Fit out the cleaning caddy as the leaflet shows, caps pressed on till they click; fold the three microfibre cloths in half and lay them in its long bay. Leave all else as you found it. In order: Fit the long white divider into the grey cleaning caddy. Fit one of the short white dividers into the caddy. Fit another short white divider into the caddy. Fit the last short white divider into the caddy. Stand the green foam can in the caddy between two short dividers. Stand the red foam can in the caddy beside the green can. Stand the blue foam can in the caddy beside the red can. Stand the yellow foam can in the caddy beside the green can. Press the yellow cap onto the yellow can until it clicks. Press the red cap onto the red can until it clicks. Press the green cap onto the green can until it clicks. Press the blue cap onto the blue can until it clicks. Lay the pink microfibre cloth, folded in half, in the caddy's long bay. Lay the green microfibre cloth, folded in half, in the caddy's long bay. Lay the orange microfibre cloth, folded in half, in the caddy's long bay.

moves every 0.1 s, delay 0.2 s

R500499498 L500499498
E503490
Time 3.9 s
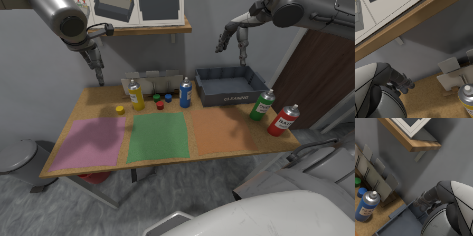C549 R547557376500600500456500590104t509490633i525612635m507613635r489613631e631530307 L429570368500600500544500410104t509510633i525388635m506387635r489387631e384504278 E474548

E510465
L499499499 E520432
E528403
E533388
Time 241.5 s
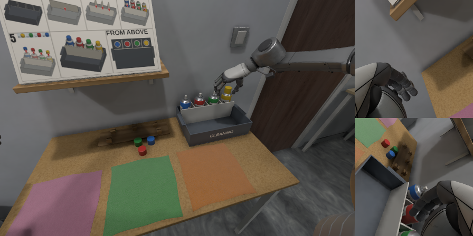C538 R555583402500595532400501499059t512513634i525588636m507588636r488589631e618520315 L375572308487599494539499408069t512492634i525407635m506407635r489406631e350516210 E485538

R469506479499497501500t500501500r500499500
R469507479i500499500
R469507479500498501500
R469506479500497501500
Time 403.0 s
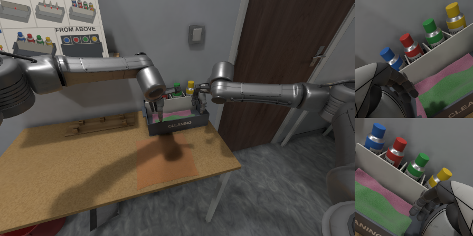C538 R525599396493600498474500597060t512513634i525589635m506589635r488589631e612548325 L479599383507600502526500404060t512487634i525411635m507411635r488411631e410527310 E485538

R490505476t500498500i500502500m500501500r500502500 L491505474t500502500i500498500m500498500r500498500
R489506474501500499500i500501500e499502501 L490506472
R488506473t500498500i500502500m500502500r500502500 L489506471500500501500t500502500i500498500m500498500r500498500
R487506473 L489506470
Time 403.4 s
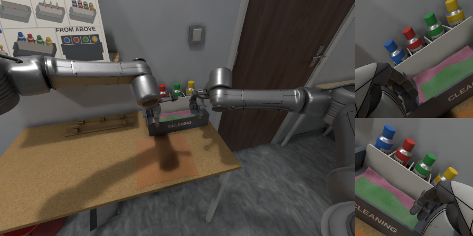C538 R521601387494600500474498597063t512511634i525591635m506591635r488591631e613549325 L475601372506600503526502404064t512489634i525409635m507409635r488409631e404525307 E485538

R488507474t500497500i500502500m500503500r500502500 L490507470t500502500i500498500m500498500r500498500
R489508475500500499500t500499500m500501500r500501500 L490509472499500501500
R488511477t500498500i500502500m500502500r500502500 L490511473t500502500i500498500m500498500r500498500
R488515478500501499500 L490514475499501501500
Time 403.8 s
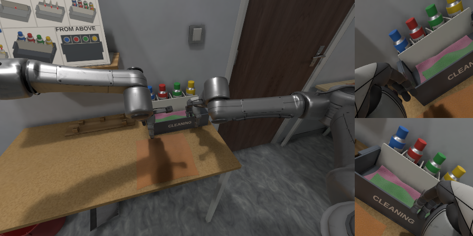C538 R516604376495600501474498597068t512509634i525593635m506593635r488593631e612552326 L471604360505600504526503404067t512491634i525407635m507407635r488407631e398524304 E485538

R488517479 L490517475
R488518481500501499500t500499500 L490518475499501501500t500501500i500499500
R487518481500501499500 L491517475
R488518481 L491517477499501501500
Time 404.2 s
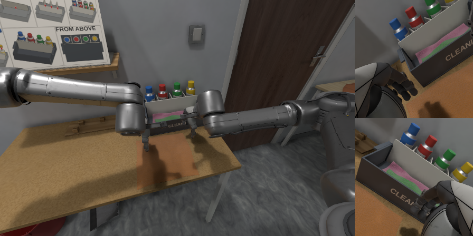C538 R511612366496600501476498597070t512508634i525594635m506594635r488595631e609559328 L466612348504600503525502403070t512492634i525406635m507406635r488405631e394526303 E485538

R490519483499501499500 L491519479
R492520487 L493520482499501500500
R495520492e493514501 L496520489500501500500
R498519496e495510500 L498520495
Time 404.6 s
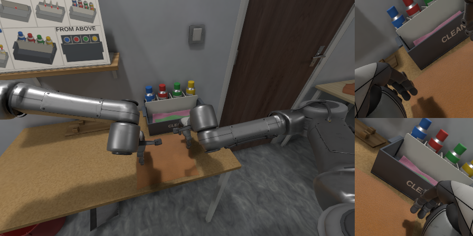C538 R507620361497600500477499597070t512508634i525594635m506594635r488595631e604567330 L463620341504600502524501403070t512492634i525406635m507406635r488405631e391531302 E485538

R499516498 L499516498
R500511499 L500512499
R500508499 L500509499
R500507499 L500507499
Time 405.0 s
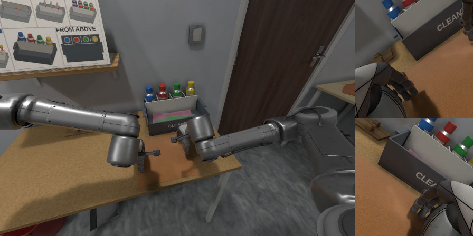C538 R506628360497600500477499597070t512508634i525594635m506594635r488595631e603571330 L463628340503600502523502403070t512492634i525406635m507406635r488405631e391536303 E485538

R500506499 L500506499
R500504499 L499504499
R499503499 L499503499
R499502499 L499502499
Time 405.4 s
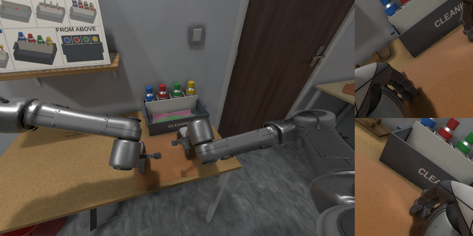C538 R507631360497600500477499597070t512508634i525594635m506594635r488595631e603573329 L463631340503600502523502403071t512492634i525406635m507406635r488405631e391539304 E485538

L499503499
R499503499
hold
Rm500501501 Lm499499501
hold
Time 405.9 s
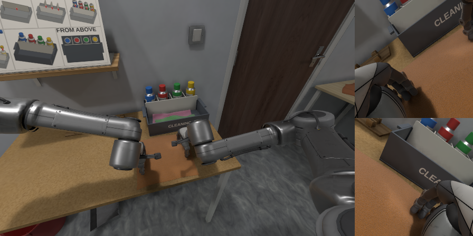C538 R506631360497600501477499597070t512507634i525594635m506594635r488595631e603573330 L463631340503600503523502403071t512493634i525406635m506406635r488405631e391539304 E485538

hold
L499504499
Rm501502501
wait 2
Rt501504500i500495500m500497500r500496500 L499503499t501496500i500504500m500503500r500503500
R499502499t501506500i500494500m500495500r500495500 Lt501495500i500505500m500505500r500505500
R499502499500500500500i500494500r500495500 L499502499i500505500
Ri500494500r500495500 Lt501494500i500505500r500505500
R500501498t500501500i500495500m500495500r500495500 Li500505500m500505500r500505500
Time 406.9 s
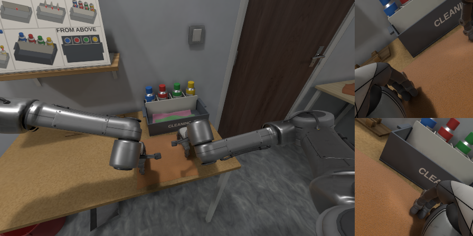C538 R506631360497600501477499597067t512508634i525589635m506593635r488591631e603573330 L463631340503600502523502403068t512493634i525410635m507406635r488409631e391539304 E485538

Ri500495500r500495500 Lt500499500i500505500r500505500
Ri500495500m500495500r500495500 Li500505500r500505500
R500502499m500495500r500495500 Li500505500r500505500
Ri500496500r500495500 Li500505500m500505500r500505500
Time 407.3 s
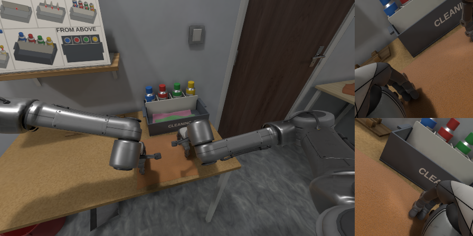C538 R507631360497600501477498597063t512508634i525583635m506591635r488585631e603573329 L463631340503600503523502403065t512493634i525415635m507408635r488415631e391539304 E485538

Ri500496500m500495500r500495500 Li500505500r500505500
Ri500496500m500499500r500495500 Li500505500r500505500
Ri500496500r500495500 Li500505500m499505500r500505500
Ri500496500r500495500 Li500505500r500505500
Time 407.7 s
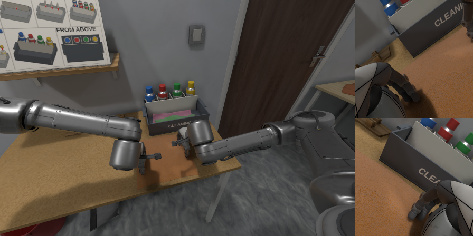C538 R507631360497600501477498597060t512508634i525578635m506590635r488579631e603573329 L463631340503600503523502403062t511493634i525422635m507409635r488421631e391539304 E485538

Ri500496500m500499500r500495500 Li500505500r500505500
Ri500496500m500499500r500495500 L499503498i500505500m500505500r500505500
Ri500496500r500495500 Li500505500m500501500r500505500
Ri500496500m500499500r500495500 L499502498i500505500r500505500
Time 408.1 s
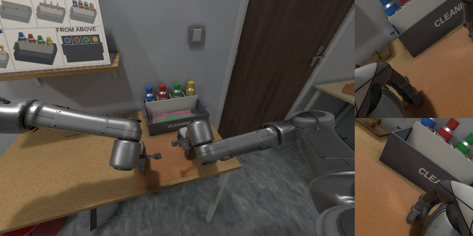C538 R507631360497600501477498597057t512508634i525573635m506591635r488572631e603573329 L463631340503600503523502403058t511493634i525428635m507409635r488427631e391539304 E485538

Ri500496500r500495500 Li500505500r500505500
Ri500496500m500500501r500495500 Li500505500m500501500r500505500
Ri500496500r500495500 Li500506500r500506500
Ri500496500r500495500 Li500506500r500506500
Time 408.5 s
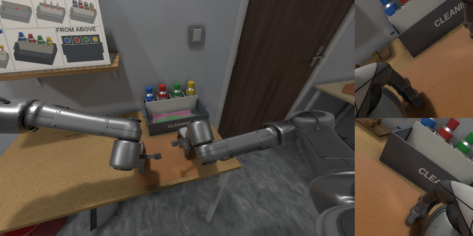C538 R507631360497600501477498597055t512508634i525567635m507591635r488565631e603573329 L463631340503600503523502403055t512493634i525434636m507409635r488434632e391539304 E485538

Ri500496500r500495500 Li500507499r500506500
R499503499i500496500r500495500 Lt501488500i499506498m500502500r500491500
Ri500496500r500495500 Lt502472497i497514494m499507499r500490500
R500502499i500496500r500495500 Lt504459492i496520491m499512498
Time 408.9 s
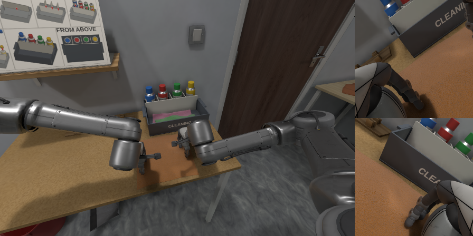C538 R507631360497600501477498597053t512508634i525563635m506591635r488560631e603574329 L463631340503600503523502403053t512492634i526437636m507410635r488440632e391539304 E485538

Ri500496500r500495500 Lt504458490i497518492m499514498r500499500
Ri500495500r500495500 Lt502472491i497515495m500514498r500505500
Ri500495500 Lt501481493i497515495m500513498r500508500
R500499499500500500500i499495500m500501500 L500499499500500500500t498511504i503492504m500496502r500502500
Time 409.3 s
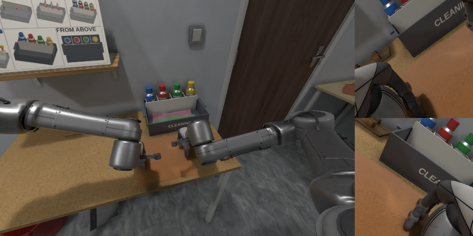C538 R506631360497600501477498597050t512508634i525559635m506591635r488554631e603574329 L463631340503600503523502403010t517461630i521451631m506418634r488431632e391539304 E485538

Ri499494499 Lt498508504i502492503r500502500
Rt501509500i499497498m500498499r500515500 Lt499503503i501496502r500504500
Rt501511500m500497500 Lt500497501i501502500r500506500
Rt501510500i500499500m500496500r500512500 Lt501496500r500506499
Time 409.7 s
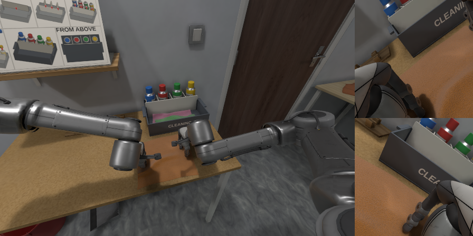C538 R507631360497600501477498597045t512510634i525552635m507591635r488554631e603573329 L463631340503600503523502403017t516465634i525445635m506419635r488437632e391539304 E485538

Rt501510500i500499500m500495500r500502500 Lt501496500r500506499
Rt502523496i498491496m500491499r500497500 Lt501496500r500506500
Rt503535491i495483492m500487498 Lt501496500
Rt504536488i495484491m500486497r500495500 Lt501495500r500504500
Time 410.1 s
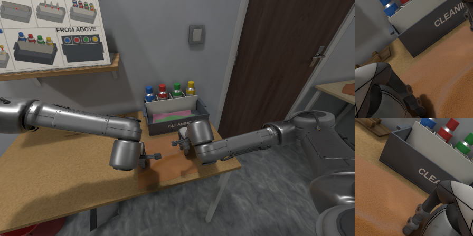C538 R507631360497600501477498597031t514520634i524549634m507586635r488565631e603573329 L463631340503600503523502403014t516463634i525449635m506418635r488444631e391539304 E485538

Rt503530489i496488493m500489498r500495500 Lt501494500
Rt503530488m500493499r500494500 Lt501494498i499500500m500502500r500495500
Rt503530488i495486492m500494500r500494500 Lt502479493i497508497m500507499r500491500
Rt503530487i495484491m500495499r500494500 Lt504466484i495516492m500511497
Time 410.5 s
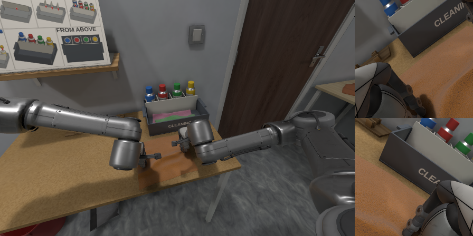C538 R507631360497600501477498597007t516535632i524546633m507570632r488559632e603573329 L463631340503600502523502403013t516462635i525449635m506417635r488448631e391539304 E485538

Rt503528488m500496499 Lt504465482i494520490m500512497
Rt502526489m500497500r500497500 Lt504467482i494521489r500499500
Rt502522490m500498500 Lt504469483m500504499r500501500
Rt501520490m500498500 Lt504469484m500502500r500502500
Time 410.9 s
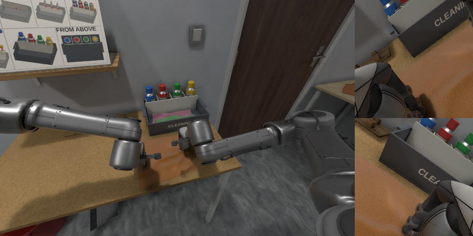C538 R507630360497600501477498597000t518546629i525552635m506564632r488553632e603573329 L463631340503600503523502403000t518453632i525447635m506430632r488439631e392539304 E485538

Rt501519490m500498499 Lt504469484m500502500
Rt501519491 Lt499503502i499503499m500498503r500503500
Rt501519491 Lt500501502m500500503r500505500
Rt501519490 Lm500501502r500505500
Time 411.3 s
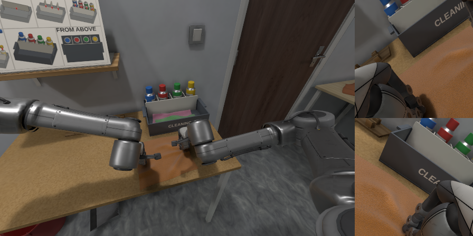C538 R507631360497600501477498597000t519548629i525553635m506561631r488552632e603573329 L463631340503600503523502403000t518453633i526446636m506431633r488441631e391539304 E485538

Rt501519490 Lt500497501m500503501r500505500
Rt501519490 Lt501496500m500504500r500504500
Rt501519490 Lt499503500i500496499m500510500r500494500
Rt501519490 Lt498511499i499493499m500506500r500489500
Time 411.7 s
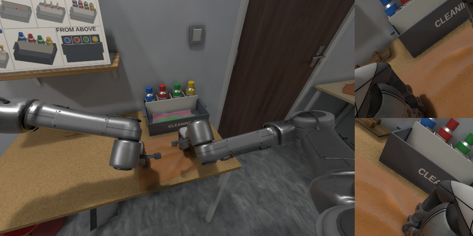C538 R507631360497600501477498597000t519548629i526553635m506561631r488552632e603573329 L463631340503600503523502403000t518453635i526445636m506433635r488448632e391539304 E485538

Rt501519490 Lt498516498i499490500m500501500r500490500
Rt501519490 Lt498516497i499491500m500497499r500491500
Rt501519490 Lt499507499r500494500
Rt501519490 Lt500500501m500497500
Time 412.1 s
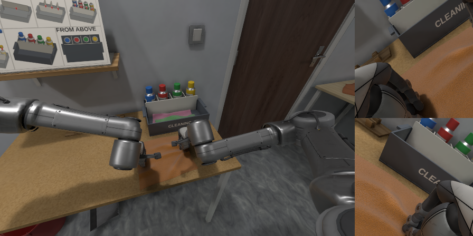C538 R507631360497600501477498597000t519548629i526553635m506561631r488552632e603573329 L463631340503600503523502403015t516467633i525435636m506436635r488437631e392539304 E485538

Rt501519490 Lt500499502i500501500m500499501r500499500
Rt501519490 L499501499t500494499i500505499m500501500r500505500
Rt501519490 Lt501486496i499510497m500505499r500508500
Rt501519490 Lt503474491i498515495m500508497
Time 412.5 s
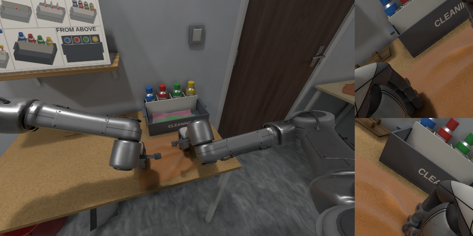C538 R507631360497600501477498597000t519548629i526553635m506561631r488552632e603573329 L463631340503600503523502403017t516468634i525435635m506435635r488434631e391539304 E485538

Rt501519490 L500502499t503468486i497517493m500511496
Rt501519490 Lt502477488i498513494r500502500
Rt501519490 Lt501480490i498515494m499507498r500503500
Rt501519490 L500499499t498512505i502497502m500496503r500504500
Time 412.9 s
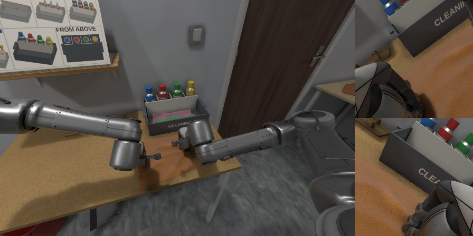C538 R507631360497600501477498597000t519548629i526553635m506561631r488552632e603573329 L463631340503600503523502403000t519451629i523442633m507444632r488441631e392539304 E485538

Rt501519490 Lt498509506i501499502m500499504r500506500
Rt501519490 Lt499506505i500501502r500506500
Rt501519490 Lt500500502i500502501m500502502
Rt501519490 Lt500498501i500505500m500503501
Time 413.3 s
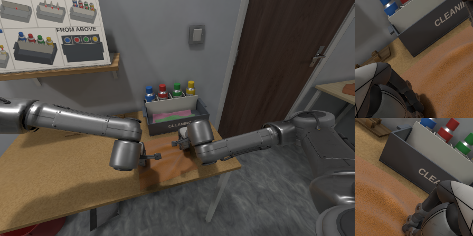C538 R507631360497600501477498597000t519548629i526553635m506561631r488552632e603573329 L463631340503600503523502403000t517456634i525442635m506445634r488447632e392539304 E485538

Rt501519490 Lt501497500i500506499m500504500
Rt501519490 Lt501496500
Rt501519490 Lt501494500m500499500
Rt501519490 L500501499t501493499m500501499
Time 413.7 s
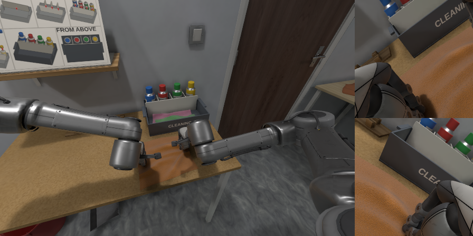C538 R507631360497600501477498597000t519548629i526553635m506561631r488552632e603573329 L463631340503600503523502403000t517456635i525445636m506447636r488449632e392539304 E485538

Rt501519490 Lt502482493i497511496m500506497
Rt501519490 Lt504469484i495519491m499511495
Rt501519490 Lt505461478i493523488m499513493
Rt501519490 Lt505462479m499511494
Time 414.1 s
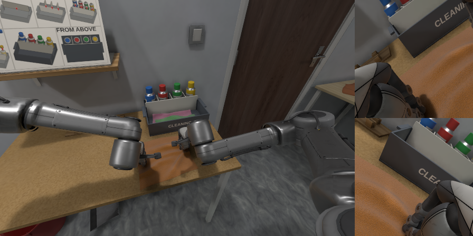C538 R507631360497600501477498597000t519548629i526553635m506561631r488552632e603573329 L463631340503600502523502403000t518454635i525446636m506448635r488449632e391539304 E485538

Rt501519490 Lt504465481
Rt501519490 L500500499t504467481m500503498
Rt501519490 L500501499t504468481i492524488
Rt501519490 Lt504468481
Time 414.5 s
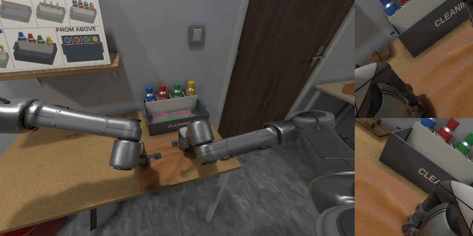C538 R507631360497600501477498597000t519548629i526553635m506561631r488552632e603573329 L463631340503600503523502403000t519449633i527444636m506456631r488449632e392539304 E485538

Rt501519490 Lt504468481
Rt501519490 Lt504468482
Rt501519490 Lt504468482i492525488
Rt501519490 Lt504468481
Rt501519490 Lt504468481
Rt501519490 Lt504468481
Rt501519490 Lt504468481
Rt501519490 L500500499t504468481
R500498499t501519490 L500497500t504468481
R500496499t501519490 L501494500499500500500t504468482i492524488m500502499
R500494499t501519490 L500491501t502479489i494517492m500497501r500496500
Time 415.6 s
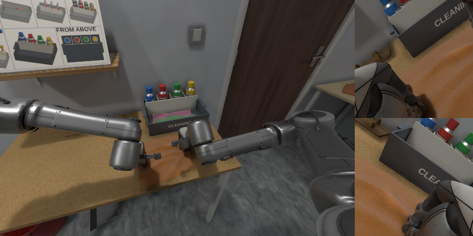C538 R507630360497600501477498597000t519548629i526553635m506561631r488552632e603573329 L463631340503600503523502403000t519449633i527444636m506456631r488449632e392539304 E485538

R500493498t501519490 L499490502t500492497i496510496m500494503r500497500
R499492498t501519490 L498491503t499507501i498500499m501488504r500494500
R499492498t501519490 L498492504t499506502i499503499m501489505r500498500
R500493499499500500500t498492505i499498499m500504504 L499494503t499508501i499499499m501489504r500495500
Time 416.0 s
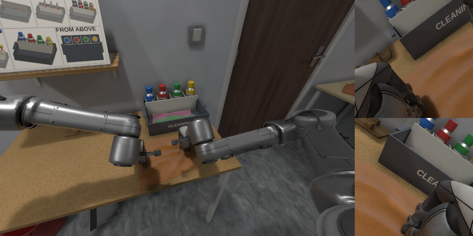C538 R507628360497600501477498597000t519548629i526553635m506561631r488552632e603572329 L463627341503600502523501403000t519449633i526442637m506455631r488446632e391536303 E485538

R500496499t499494505m500502504 Lt498510501i500496499m500489503r500494500
Lt498514501i500489501m500483504r500491500
Rt500501502i499501500m500497501r500504500 Lt497516501i500490500m500487502r500491500
Rt501504500i500502500m500495500 Lt498513500i499490499m500485501r500490500
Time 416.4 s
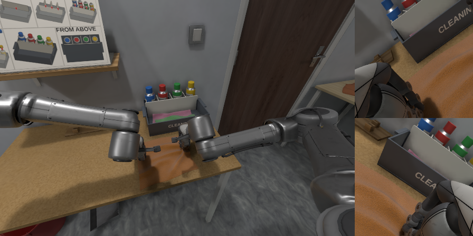C538 R507626360497600500477499597000t517542634i525553635m507564635r488552632e604571330 L463626343503600502523501403000t518456634i525439636m506445633r488440631e391535303 E485538

Rm500495500 Lt498511500i499491499m500487501r500490500
Rm500495500 Lt498511500i500490500m500486501r500489500
Lt498511500i500489500m500488500r500488500
Rt501515494i498490496m500497498 Lt498511500i500489500m500489500r500487500
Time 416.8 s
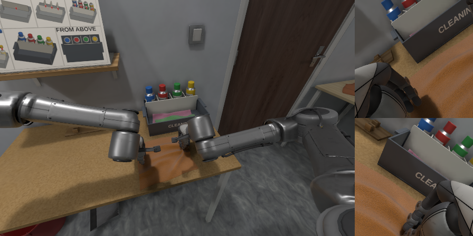C538 R507626360497600500477499597000t518544634i525556636m507559635r488555632e604571330 L463626342503600502523501403030t515472634i525426636m506426636r488427631e391535303 E485538

Rt503529487i496483493m499494496 Lt498510500i500490500m500490500r500489500
Rt504531484i495481491m499493495 Lt499506500i500494500m500494500
Rt502521491i495486494m500496498
Rt502509495i495491496m501500500
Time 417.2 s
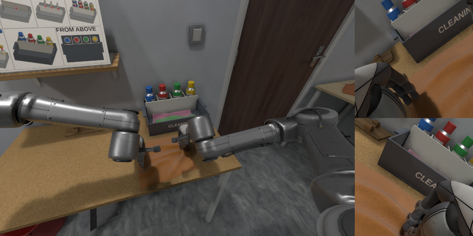C538 R507626360497600500477499597000t519552632i529555636m506554633r488556632e604571330 L463626342503600502523501403058t513486634i525412636m506412636r488411631e391535303 E485538

R501498497500500501500t501504497i497493497m501503501r500502500
R502498494500500503500t499495499i498500499m500506501r500506500
R502498492t498490501i498503500m500505502r500504500
R501499492500500501500t497485502i500509501m500509503r500507500
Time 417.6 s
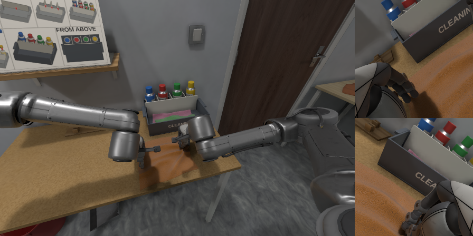C538 R507626359496600500477499597000t519551632i528556636m507555633r488557632e605571328 L463626342503600502523501403059t512487634i525411636m506411635r488411631e391535303 E485538

R501501493t497485502i500513501m500509501r500508500
R501502495t498486501i500513500m500511500r500509499
R500503497t498489501i499511500m500511500r500510500
R500505498t498490500i499510499m500511500r500511500
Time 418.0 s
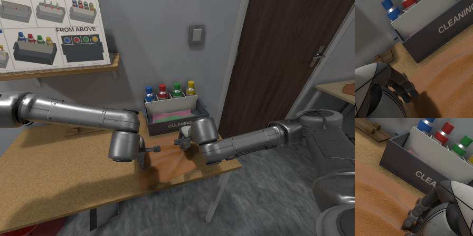C538 R508626356494600500477498597015t516535633i527567636m506565635r488566632e606572328 L463626342503600502523501403059t512487634i525411636m506411635r488411631e391535303 E485538

R500506499t498490500i499510500m500511500r500512500
R499506499t498489500i499510500m500512500r500512500
R499505499t498491500i500509500m500512500r500510500
R500504499i499505499m500507500
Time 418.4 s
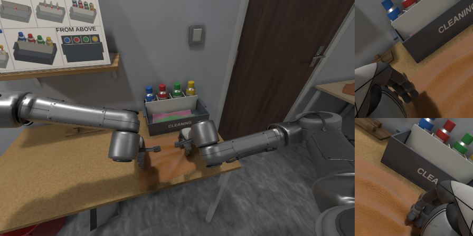C538 R508629356494600500477499597045t514520634i525581636m507581635r488581631e606574327 L463626343503600502523501403059t512487634i525411636m506411635r488411631e391535303 E485538

R500503499m500502500
R500502499
hold
hold
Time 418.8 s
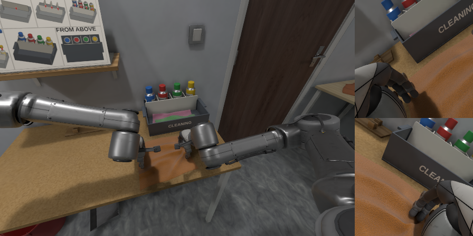C538 R508631356494600500477499597055t513515634i525586635m507588635r488587631e606575327 L463626343503600502523501403059t512487634i525411636m506411635r488411631e391535303 E485538

Rm500499501
hold
Rt500499501m500499501
Rm500499500
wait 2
Rt500499500m500499500
Rt500502500i500499501r500497500
Rt500508499i500496500m500497499r500494500
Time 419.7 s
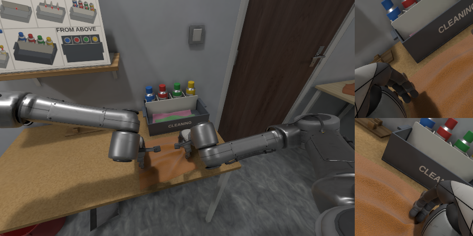C538 R508631356494600500477499597055t513515634i524586635m507587635r488587631e606575327 L463626343503600502523501403059t512487634i525411636m506411635r488411631e391535303 E485538

Rt501514498i500492499m500496499
R500502499t501517497i500491499m500494499r500496500
Rt502522496i500490499m500493499r500497500
Rt501515497r500496500
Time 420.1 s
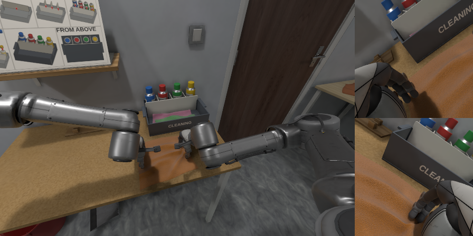C538 R508631356494600500477499597042t514523633i524579635m507584635r488581631e606575327 L463626343503600502523501403059t512487634i525411636m506411635r488411631e391535303 E485538

Rt499504500m500494500r500494500
Rt498497501m500494500r500494500
Rt498494502i500501501m500495501
Rt498495502i500502501r500497500
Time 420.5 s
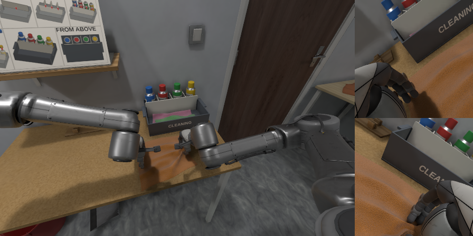C538 R508631357494600500477498597025t516535632i524573634m507580634r488575631e606575327 L463626342503600502523501403059t512487634i525411636m506411635r488411631e391535303 E485538

Rt498494501i500503500m500498500r500501500
Rt498492501i500505500m499500500r500505500
Rt498491501i500506501m500501500r500508500
Rt498491501
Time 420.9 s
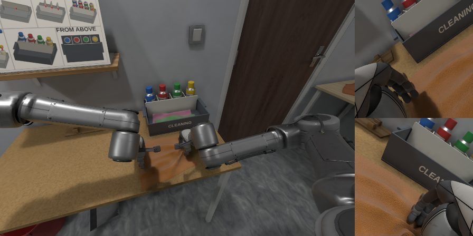C538 R508631357494600501477498597032t515529633i524576635m507580635r488575631e606575327 L463626343503600502523501403059t512487634i525411636m506411635r488411631e391535303 E485538

Rt498491501
R500502498500500500500t498490501m500501501
Rt498490501
Ri500498500m500500501r500498500
Rm500499501
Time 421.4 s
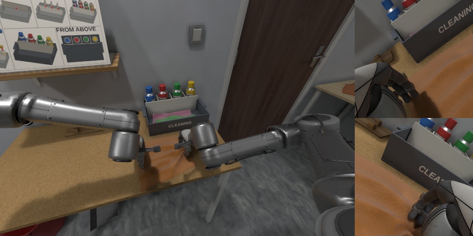C538 R508631357494600501477498597039t514524634i524579636m507580635r488580631e606575327 L463626343503600502523501403059t512487634i525411636m506411635r488411631e391535303 E485538

Rm500500501r500499500
Rt499497501i500498500r500497500
Rt500507499i500495499m500498499r500494500
Rt501515497i500491498m500495499r500494500
Rt501519496i499489497m500493498r500495500
Rt502520495i499491498m500492498
Rt500513496i499492498m500491498r500497500
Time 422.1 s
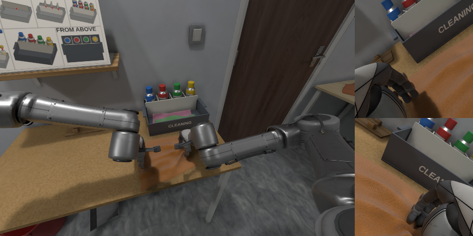C538 R508631357494600501477498597029t515530633i524572634m507579635r488574631e606575327 L463626343503600502523501403059t512487634i525411636m506411635r488411631e391535303 E485538

Rt499504499i500497500m500493499r500497500
Rt498499501r500496500
Rt498497502i501500501m499496500
Rt498499501i500499500m499495500r500497500
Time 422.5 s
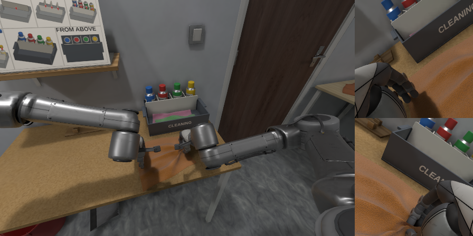C538 R508631357494600501477498597009t518544630i524564633m507574634r488570631e606575327 L463626342503600502523501403059t512487634i525411636m506411635r488411631e391535303 E485538

Rt499500500
Rt499504499i500497500m500494500r500497500
Rt499507498i500496499m500493499
Rt500511496i500494498m500492498
Rt501515494i499490497m500490498r500498500
